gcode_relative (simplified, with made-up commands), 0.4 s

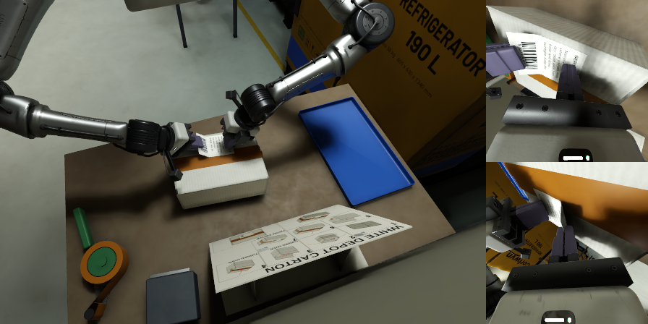R 370 -72 146, -11 72 -68, -9 -69 -72, 0. L 384 18 131, -6 -47 -88, 12 87 -48, 0. Base. Camera 820 -102 808, -46 18 -87, 33 94 2

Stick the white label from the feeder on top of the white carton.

T1 G91 G1 X0.0 Y0.0 Z0.0 A0.0 B0.0 C0.0 S12.3
